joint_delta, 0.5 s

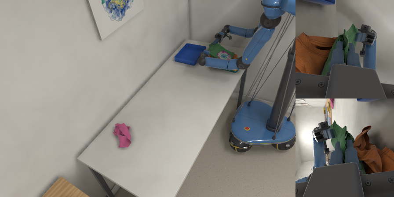R joints 18 14 72 76 -94 -20, 544 -141 943, 22 95 -24, 20 -28 -94, 8. L joints -1 13 73 77 -78 -16, 550 -3 943, 18 -96 -23, -21 -27 94, 9. Torso joints 737. Base. Camera -90 1655 2086, 49 -55 -68, -83 -53 -16

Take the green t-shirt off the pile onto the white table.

R495528433471488577496 L501533422487478573491 B500500500
